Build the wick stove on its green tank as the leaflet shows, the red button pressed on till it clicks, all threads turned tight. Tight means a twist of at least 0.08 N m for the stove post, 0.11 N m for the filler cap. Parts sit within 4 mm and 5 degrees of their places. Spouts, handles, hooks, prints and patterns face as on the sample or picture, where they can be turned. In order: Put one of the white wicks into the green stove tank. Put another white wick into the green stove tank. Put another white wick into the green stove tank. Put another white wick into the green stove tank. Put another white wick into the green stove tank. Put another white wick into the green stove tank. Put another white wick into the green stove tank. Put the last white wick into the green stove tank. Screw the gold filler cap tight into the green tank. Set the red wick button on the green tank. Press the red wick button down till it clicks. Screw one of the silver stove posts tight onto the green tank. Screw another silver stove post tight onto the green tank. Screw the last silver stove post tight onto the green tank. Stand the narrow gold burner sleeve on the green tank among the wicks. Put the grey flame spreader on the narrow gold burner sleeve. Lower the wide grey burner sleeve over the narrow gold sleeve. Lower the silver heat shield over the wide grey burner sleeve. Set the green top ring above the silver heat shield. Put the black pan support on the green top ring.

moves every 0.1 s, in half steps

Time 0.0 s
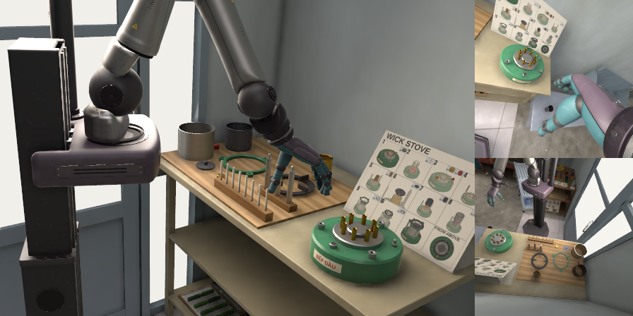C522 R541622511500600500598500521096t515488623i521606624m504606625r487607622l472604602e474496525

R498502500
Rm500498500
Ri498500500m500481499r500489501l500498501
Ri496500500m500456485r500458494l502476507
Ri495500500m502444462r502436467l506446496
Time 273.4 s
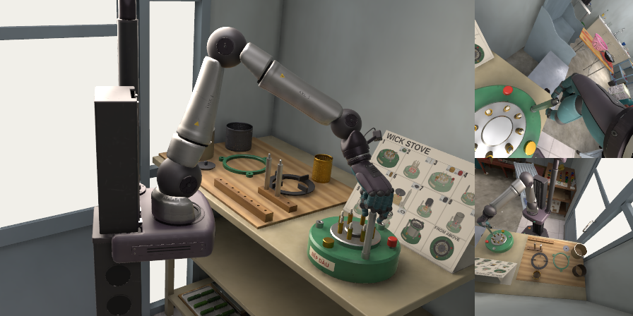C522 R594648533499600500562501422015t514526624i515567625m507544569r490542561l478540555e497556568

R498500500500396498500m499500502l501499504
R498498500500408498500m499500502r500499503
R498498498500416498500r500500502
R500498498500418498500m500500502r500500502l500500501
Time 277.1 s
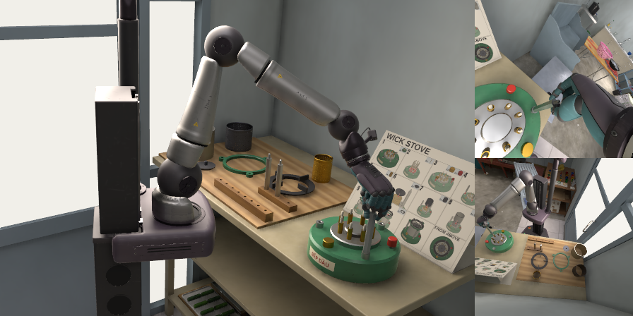C522 R594648533500600500570500429000t505536623i518557624m506545563r490542556l478542551e495556566

R496500499500494500500t524529487r500501500
R496500499
hold
hold
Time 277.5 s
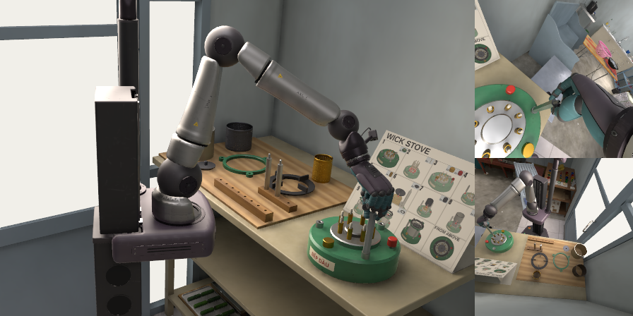C522 R594648533501600500569499428000t505536623i518556624m506545563r490543556l478542551e495556565

hold
R498502500500500500500
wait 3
R498502500500500500500
hold
hold
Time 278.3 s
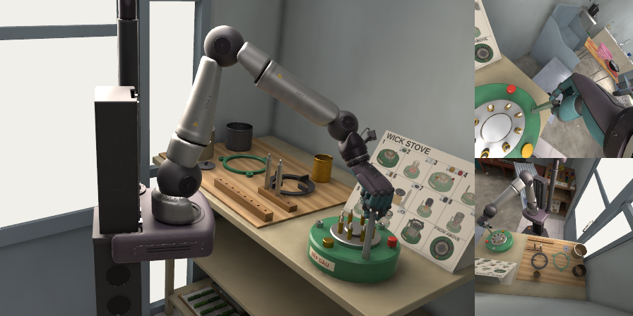C522 R594648533501600499571499429000t504536623i518556624m506545563r490543556l478542551e495556565

hold
Rt518528489i502478490
Rt511512497i500490496
Rt500499500i500501500
Rt501497500i500502500
Rt501495500i500504500
Rt506491501i499509500m500499504r500498502l500499501
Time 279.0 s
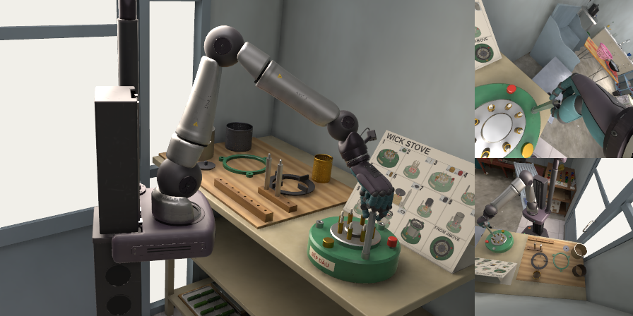C522 R594648533501600499570499429006t504532623i518560625m506545563r490543556l478542551e495556565

Rt509492501i498511500m500499506r500499504l501498505
R498500498t508495502i497508501l500499503
Rt506499501i498501501m500500506r500499506l501498505
Rm500500505l500500503
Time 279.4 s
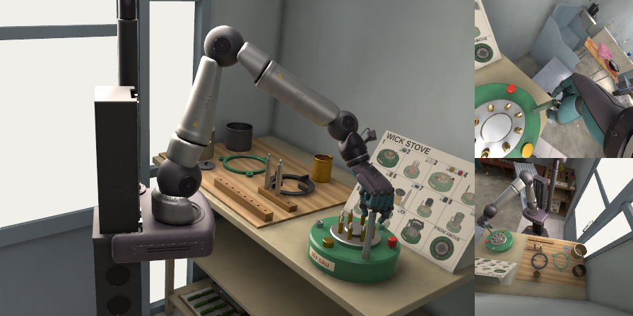C522 R594648533501600499570499429016t513526624i515568626m506544570r490541562l478540556e495556565

Rt502501500m500500502r500499505l500500503
Rt501501500m500500502r500500502l500500502
Rm500500502r500500502
hold
Rl501500501
Rm500500501
Rl500499501
R498502498
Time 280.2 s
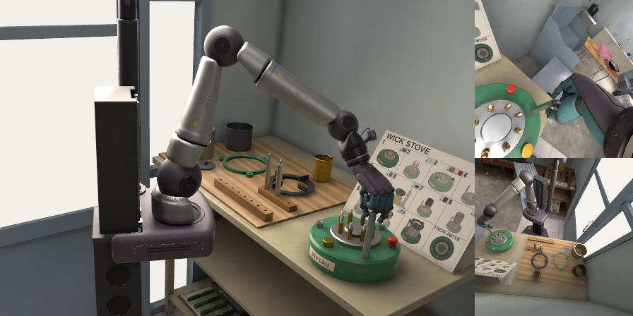C522 R594648533501600499570499429014t514527624i515567626m506544574r490540566l479539559e495556565

R499502496502500500500
hold
hold
hold
R498500500500498502500
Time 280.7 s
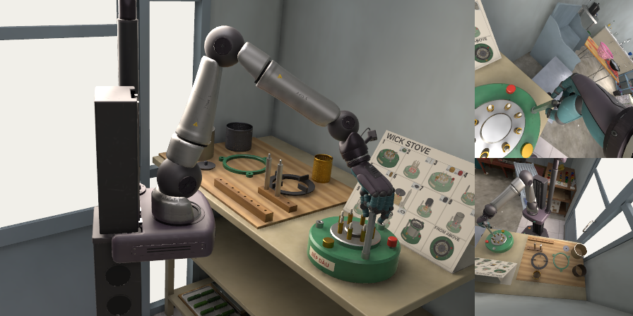C522 R594648533501600500570500429014t514527624i515567626m506544574r490540566l478539560e495556565

R496500499500494502500
R496500499500484502500
R495500497500476500500
R495500497500474500500
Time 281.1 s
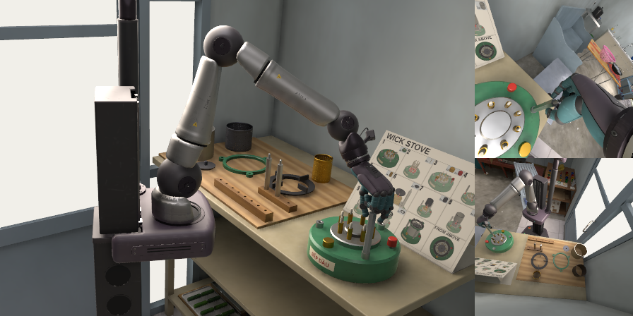C522 R594648533500600500574500432014t514527624i515567626m506544574r490540566l478539560e494555564

R496500497500478500500
hold
hold
hold
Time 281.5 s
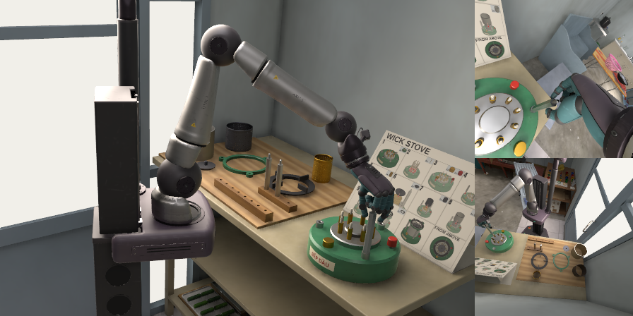C522 R594647533500600500581500441014t514527624i515567626m506544574r490540566l478539560e493555561

hold
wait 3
Rt501505500i500495500
hold
Rt500505500i500494500
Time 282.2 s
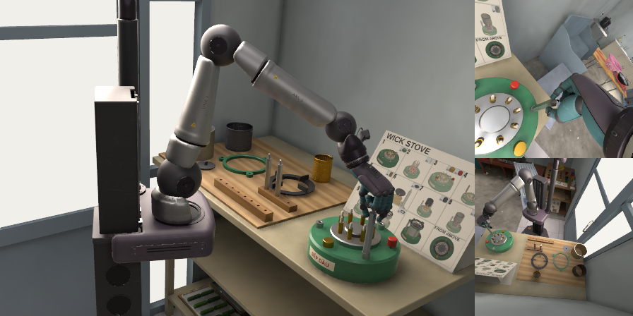C522 R594647533500600500581500441008t515530625i516563626m506544574r490540566l478539560e493554561

Rt500499500i500494500
Rt500499500i500494500
Rt501511497i502490497m500500499r500500499l501501499
Rt503523492i504480491m500500497r500500497l501501497
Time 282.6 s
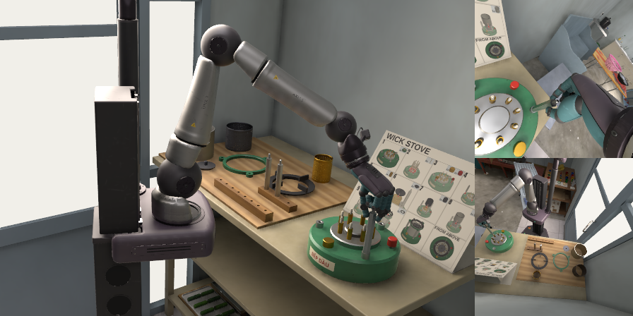C522 R594647533500600500581500441007t515530624i516559626m506544574r490540566l479539559e493554561

R496502499t504532487i506473486
Rm500500497r500500497l501500497
Ri505473487m500500497r500500497l500500498
Rt505529488m500500497l500500498
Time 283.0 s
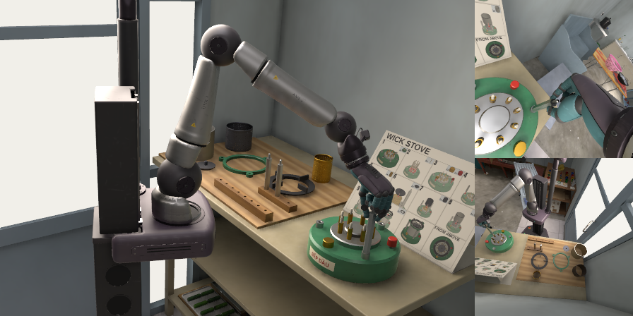C522 R594648533500600500581500441005t514532624i516559625m506544570r491540562l479540556e493554561

Rm500500497r500500497l500500498
hold
Rm500500497r500500497l500501498
R498500500500502500500
R498500500500516500500
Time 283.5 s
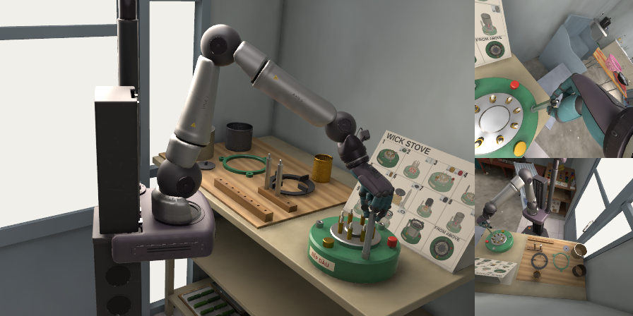C522 R594648533500600500581500441005t514532624i516559625m507544566r491540558l479540553e493554561

R498500500500532500500m500500497r499501499l500501498
R498500500500544500500
R498500500500552500500
R498500500500554500500t506526490i505476489m500501498r500501499l500501499
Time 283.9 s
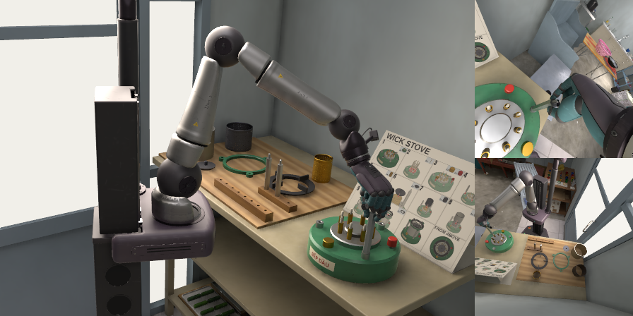C522 R594648533499600500565500424004t512532624i516559625m507544563r490541557l478541551e495556565

R498500500500554500500t506518495i503484494
R496500497500552500500t507513497i502488496r500501499
R496500497500552500500r500501499
R498502500498552500500t507514496r500502499
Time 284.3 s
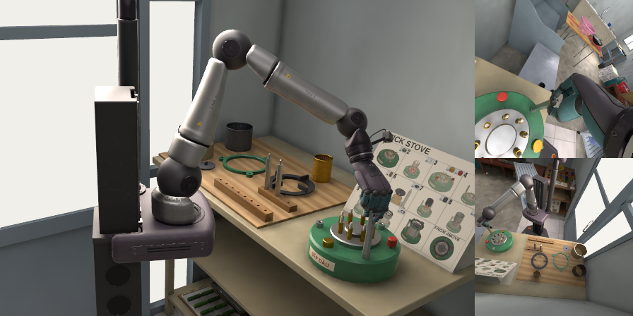C522 R593647533500600500541500409005t513532624i516559625m507545562r490542556l478542551e500558571

R498502500498554500500t507516495i502487495
R498502500500554500500t507517494i502485494
R498502500500554500500t508520493i503483493
R498502500500554500500t509523492i503480492
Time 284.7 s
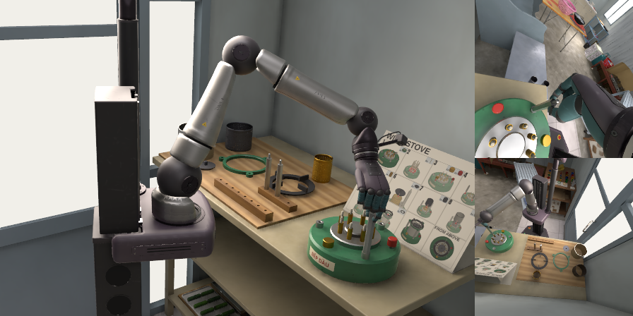C522 R593648533500600500512500401004t511533624i517558625m507545562r490543556l478542551e506562576

R496500499500554500500t511525490i504478490
R496500499500552500500t512528488i504475488
R496500499500552500500
R496500501500554500500t515528488
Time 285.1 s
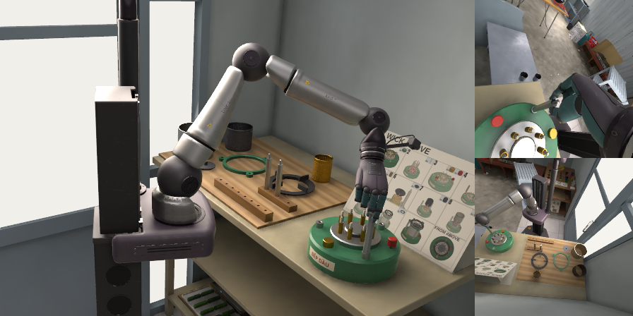C522 R594648533500600500484500401002t508534623i518557625m507545562r490543556l478542551e513567580

R496500501500552500500t516528488
R496500499500538500500
Rt519528488
R498500500500492500500
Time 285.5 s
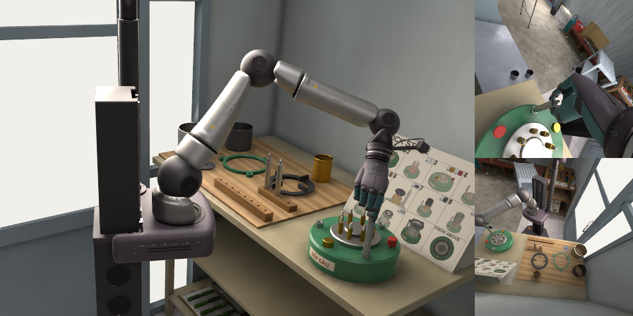C522 R594648532500600499466499406001t506535623i518556624m507545562r490543556l478542551e518571581

Rt522528487
hold
hold
hold
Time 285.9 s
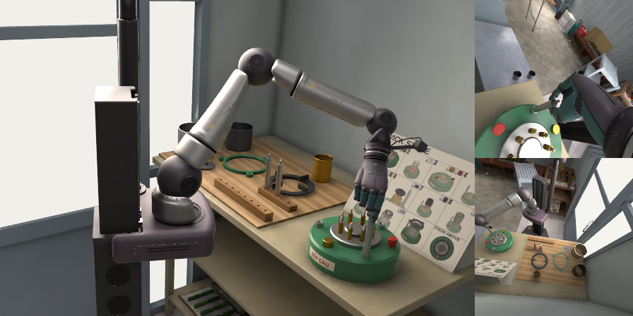C522 R594648532500600499472499404001t507535623i518557625m507545562r490543556l478542551e517570581

Rt513518494i501485494
R498498500t503503499i500497499
Rt500498500i500502500
R496494499t501496500i500504500
R496482499t502492500i499508500m500499502r500499501l500499501
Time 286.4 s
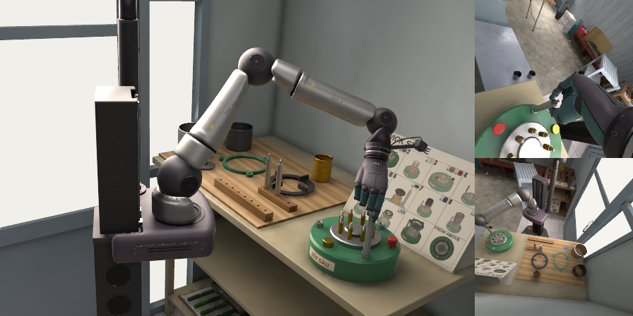C522 R594647533500600499472499404006t506531623i518561625m507545562r490543556l478542551e517570581

R496464499t506491501i498510500m500498506r500499502l501497503
R498446500500494500500t507494501i498508500m500498507r500498506l500499504
R497434505500486500500t506498501i498503500m500499507r500499504l501498504
R493438527500470500500m500500506r500497504l501499506
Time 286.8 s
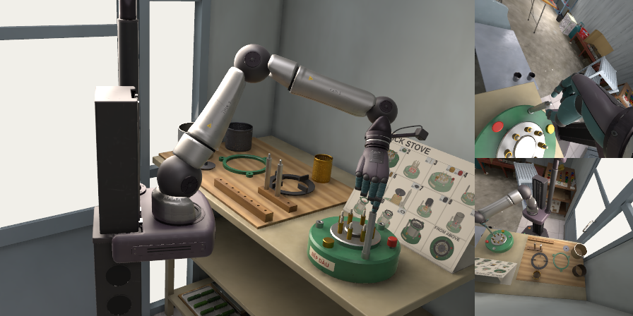C522 R593639533500600499476499403016t513525624i516569625m507543570r490541561l478540555e514568580

R489450553500452500500t502501501m499500505r500499505l501499504
R484472582500436500500m500500502l500500504
R480492600500426500500m500501502r500501503
R476506611500420500500l500500501
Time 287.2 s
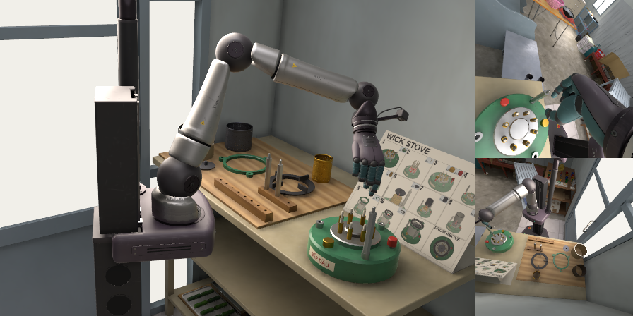C522 R591634546500600499509499400016t515525625i516568625m507543574r490540565l479539560e502561579

R473514615500416500500r500500501
R471516617500416500500
R467516616500416498500
R465516615500416498500
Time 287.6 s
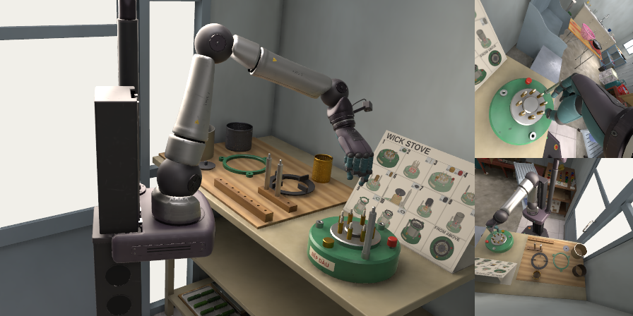C522 R587636564501600499552499415016t515525625i516568625m507544574r490540566l479539560e489556574

R461516613500416498500
R457516612500414500500
R453516611500416500500
R450516608500416498500
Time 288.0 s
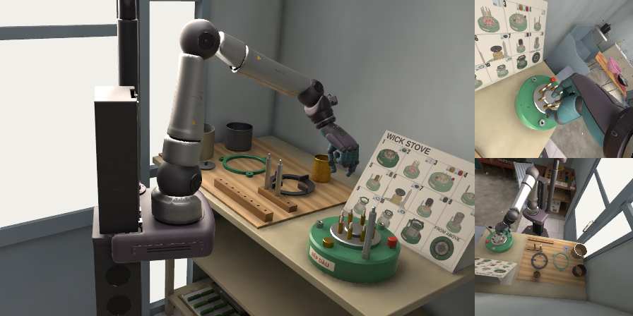C522 R581639583501600499585498448016t515525625i516568625m507544574r490540566l479539560e480553566

R448516608500416498500
R444516605500416498500
R442516605500416500500
R439516602500416500500
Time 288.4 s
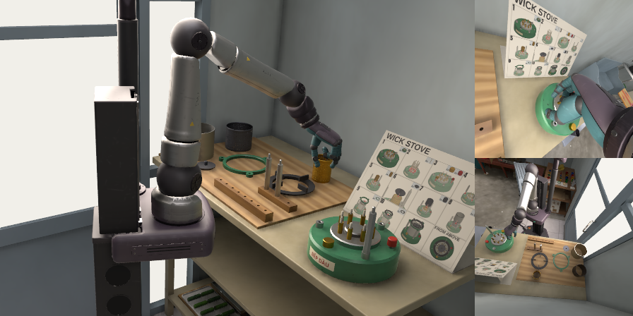C522 R573641598502600500599498485016t515525625i516568625m507544574r490540566l479539560e475551559

R437516602502416498500
R433516599502416498500
R432516597502416498500
R430516594502416498500
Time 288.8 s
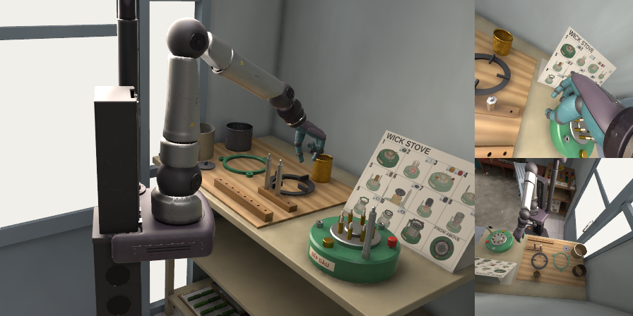C522 R562644616502600501593497537016t515525625i516568625m507544574r490540566l479539560e473551556

R427516591502416498500
R427518591502416498500
R427524590502416500500
R435536579502420500500
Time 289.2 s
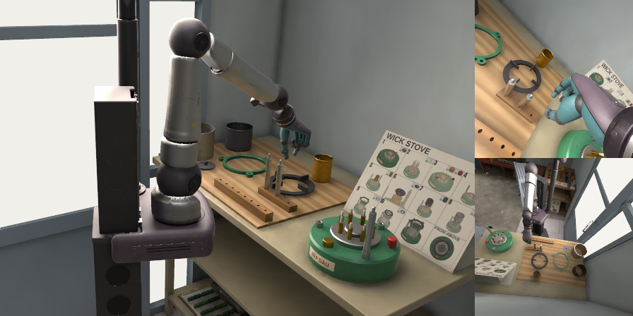C522 R550647631502600502567497574016t515525625i516568625m507544574r490540566l479539560e475551557

R449550563502430500500
R467562540502448500500
R482568521502470500500
R493560507502486500500
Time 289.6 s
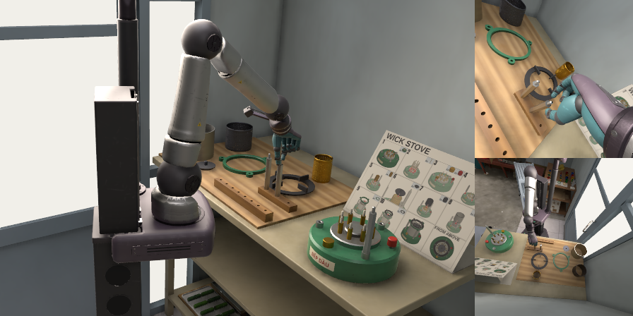C522 R545656637502600503545497589016t515525625i516568625m507544574r490540566l479539560e482552562

R496546499502494500500
R499528496
R499516496
hold
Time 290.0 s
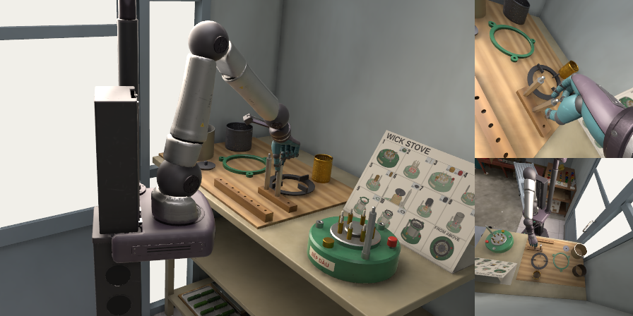C522 R545660637501600503543496590016t515525625i516568625m507544574r490540566l479539560e485553564

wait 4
R500502498
R502504498
hold
R502502498500502500500
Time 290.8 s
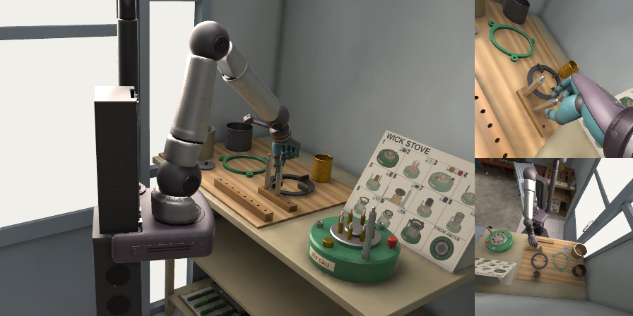C522 R545661638501600503543496590016t515525625i516568625m507544574r490540566l479539560e486553565

hold
hold
hold
R498502498
Rt500506500i499497501
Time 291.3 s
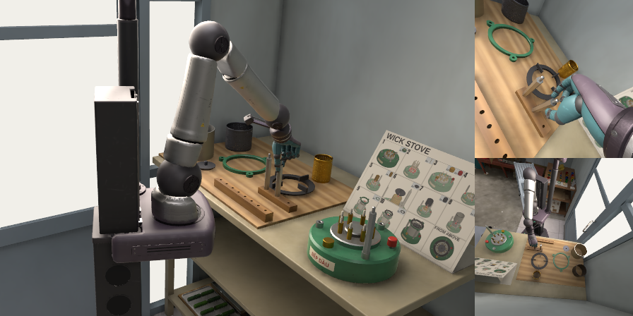C522 R546661638501600503544496590016t515525625i516568625m507544574r490540566l479539560e486553565

hold
Ri500496500
Rt500505500i501493500
Rt500505500i501493500
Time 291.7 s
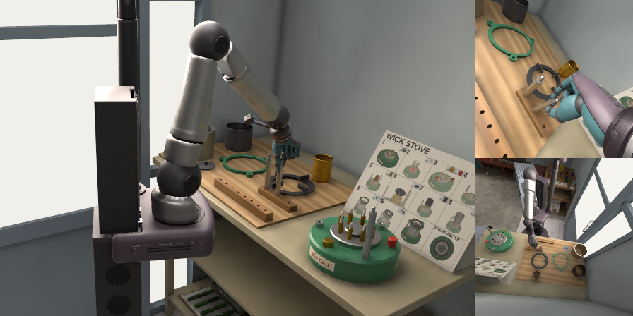C522 R545661638501600503544497590007t515531625i515564626m507544574r490540566l479539560e486553565

Rt500505500
Rt500503499i500496499
Rt501511496i501489496m500500498r500500498l500500498
Rt502518493i503482493m500500497r500500497l501500497
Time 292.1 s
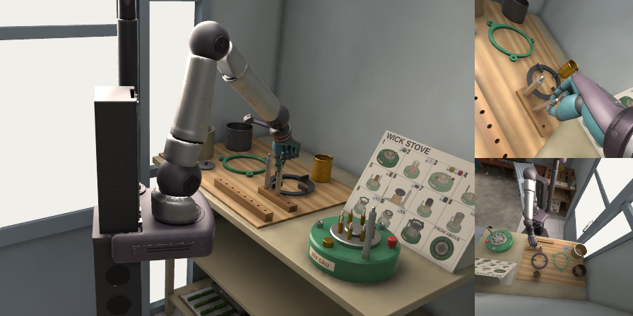C522 R545661638501600503544497590004t515533625i515561626m507544574r490540566l479539559e486553565

Rt503521492i504480492
Rm500500497r500500497l501501497
Rt502520493i503480492m500500497r500500497
Rm500500497l500500498
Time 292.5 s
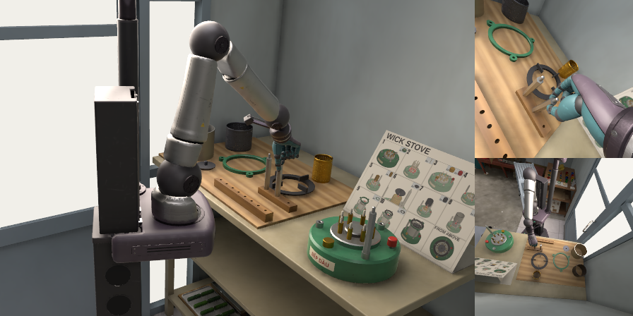C522 R545661638501600503544497590003t515534624i517560626m507544570r491540562l479540556e486553565

Rm500500497r500500497l500500498
hold
Rm500500497r500501497l500501498
hold
Rm500500497l500501498
Rm500500497r499501498
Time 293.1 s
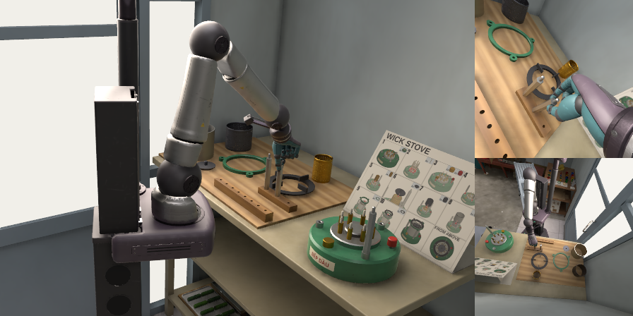C522 R545661638501600503544497590003t514534624i516560625m507544566r491541558l479541552e486553565

hold
hold
R501482496m500501499r500502499l500501499
R501464496
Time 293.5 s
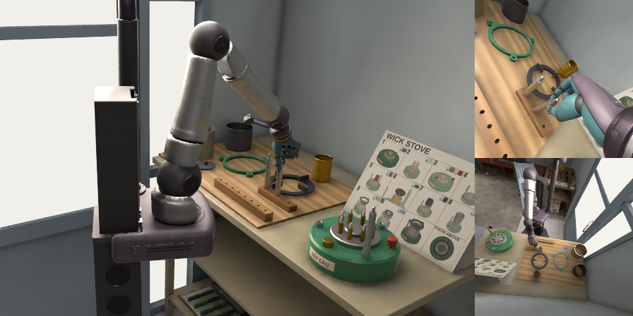C522 R545661638501600503544497590003t514534624i516560625m507545563r490542556l478541551e486553565

R506446491500496500500
R512438482500490500500
R536440460500482500500
R563444437500474500500
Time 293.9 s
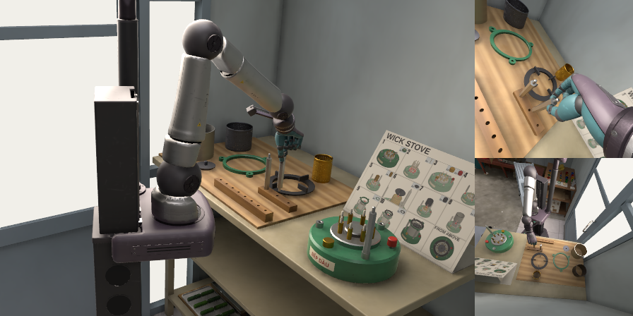C522 R547652636501600503540497592003t514534624i516560625m507545563r490543556l478542551e482552561

R586454415500468500500
R601464404502464500500e545508509
R606472397502462500500
R609476393502462500500
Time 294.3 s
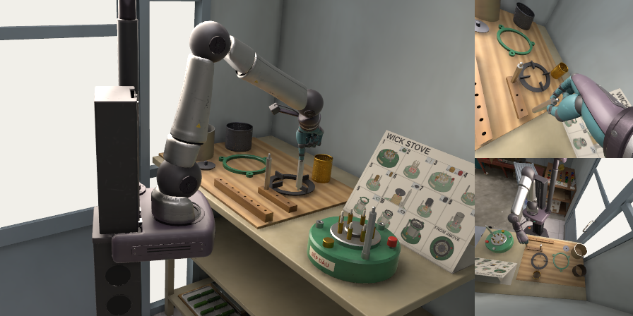C522 R560645624501600503525496597003t514534624i516560625m507545563r490543556l478542551e488553562

R609480393502462500500
R609480391502462500500
R611482392502462500500
R609482391500460500500
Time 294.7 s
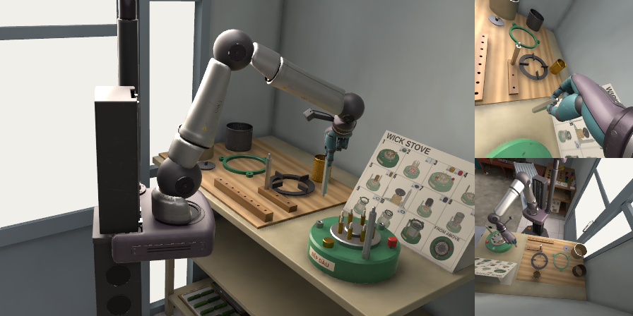C522 R578642608500600504505496600003t514534624i516560625m507545563r490543556l478542551e503558563

R609482391500460500500
R609482393500460500500
R609484393500462500500t504520492e625584474
R609490395502462500500e627600468
